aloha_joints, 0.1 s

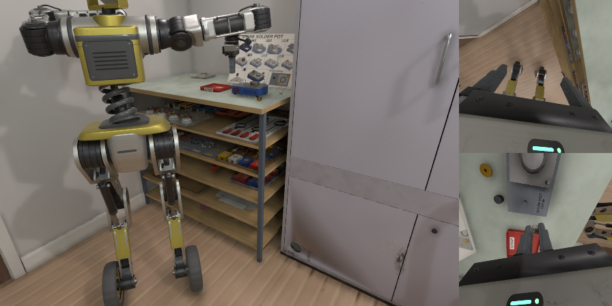R joints 38 100 -39 106 -82 88 -52, 323 -490 961, 0 0 -100, -87 49 1, 14. L joints 102 15 -90 95 -78 92 -100, 403 -1 1003, 0 0 -100, 0 -100 0, 110. Torso joints 384. Base. Camera -1044 -118 1156, 88 -22 -41, -26 -97 -3
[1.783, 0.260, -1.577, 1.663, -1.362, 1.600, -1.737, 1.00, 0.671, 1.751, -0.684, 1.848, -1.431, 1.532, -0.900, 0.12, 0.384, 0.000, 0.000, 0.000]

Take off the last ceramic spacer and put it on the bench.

[1.783, 0.261, -1.576, 1.665, -1.362, 1.600, -1.735, 1.00, 0.637, 1.625, -0.636, 1.821, -1.522, 1.565, -0.722, 0.00, 0.384, 0.000, 0.000, 0.000]
